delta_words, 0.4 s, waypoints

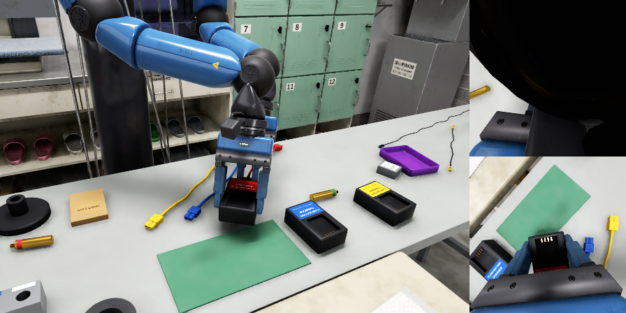R 20 365 498, -8 91 -40, -98 0 19, 65. L 40 366 597, -9 88 -46, -98 0 19, 19. Base. Camera 1225, 2 48 88, 100 -3 0

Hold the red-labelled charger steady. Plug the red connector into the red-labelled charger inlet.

R right 2 away 8 tipaway 2 tipright 1 close 10 L left 1 up 2 near 12 tipnear 2 close 18 B500500500
